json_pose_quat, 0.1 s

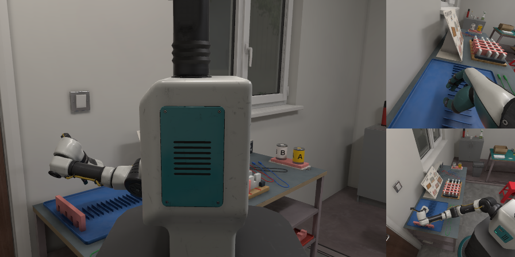R 418 -636 117, 29 -37 -88, -79 -61 -1, 23, tips 15 28 124, 23 66 126, 6 66 125, -10 40 67, -21 39 59. Base. Camera -25 542 568, 3 -98 -19, -100 -3 1
{"arm": {"position": [0.418, -0.636, 0.117], "rotation": [0.104, 0.870, -0.428, 0.219], "gripper": 0.023, "thumb": [0.015, 0.028, 0.124], "index": [0.023, 0.066, 0.126], "middle": [0.006, 0.066, 0.125], "ring": [-0.010, 0.040, 0.067], "little": [-0.021, 0.039, 0.059]}, "base": [0.000, 0.000, 0.000]}

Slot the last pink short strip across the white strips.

{"arm": {"position": [0.417, -0.636, 0.117], "rotation": [0.103, 0.870, -0.428, 0.220]}, "base": [0.014, 0.022, 0.067]}
